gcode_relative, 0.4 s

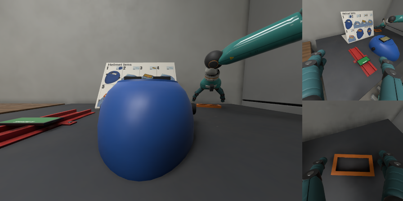R 696 -430 46, 58 -38 -73, -50 -87 5, 126, tips 0 -73 146, 12 71 147, -12 71 147. L 417 403 264, 65 -62 -45, -68 -73 2, 126, tips 0 75 145, 12 -74 147, -12 -74 147. Base. Head -10 5. Camera 185 -15 88, 98 -17 -9, -17 -99 0

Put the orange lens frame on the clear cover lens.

T1 G91 G1 X-3.3 Y1.4 Z-20.5 A0.0 B0.0 C0.0 S126.0
